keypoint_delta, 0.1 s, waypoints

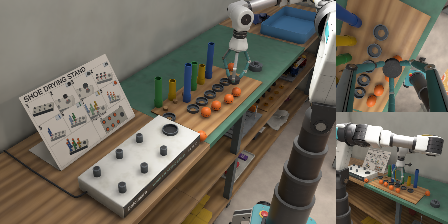R 318 814 1410, 0 100 -2, 73 -1 -69, 47, tips 0 -28 199, 26 16 199, -27 16 199. Base. Camera 1742, 1 58 81, 100 -1 0

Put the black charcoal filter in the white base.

R495495488512500494490501513t500512497i482491495m517490495 B510546586
